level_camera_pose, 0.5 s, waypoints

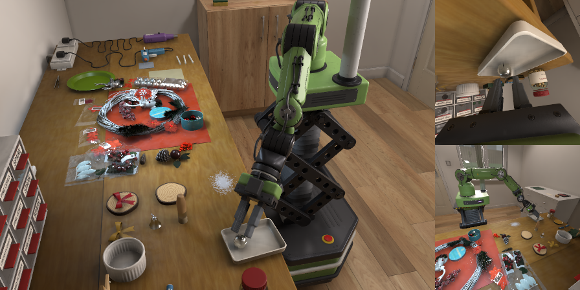R 41 657 623, -41 60 -68, 86 0 -52, 22. Camera 708, -1 56 83, 100 2 0
R510664406459560432586500448022

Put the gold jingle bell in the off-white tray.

R507652419461568438585501448028
